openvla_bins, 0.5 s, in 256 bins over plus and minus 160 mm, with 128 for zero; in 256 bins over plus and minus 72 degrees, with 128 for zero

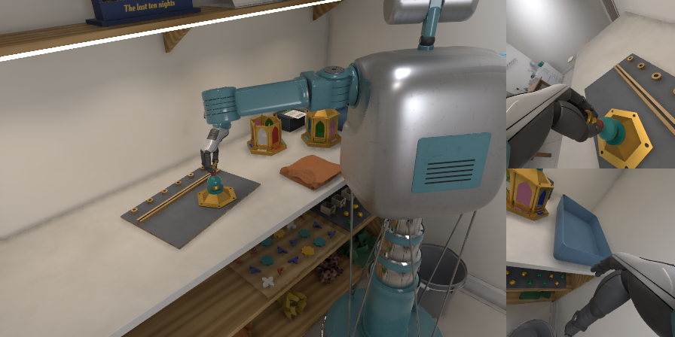R 694 -183 1432, 6 87 50, -8 -49 87, 96, tips 15 -12 123, 21 106 124, 4 106 125. L -138 -3 1238, 6 86 50, 43 -48 77, 9, tips 16 -36 124, 21 -60 125, 4 -59 125. Base. Camera 733, -6 -87 -50

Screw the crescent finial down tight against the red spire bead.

128 128 128 128 128 128 255 128 128 128 128 128 128 128 128 128 129 129 129 131 190 164 0 127 130 129 128 126 129 128 128 128 128 128 128
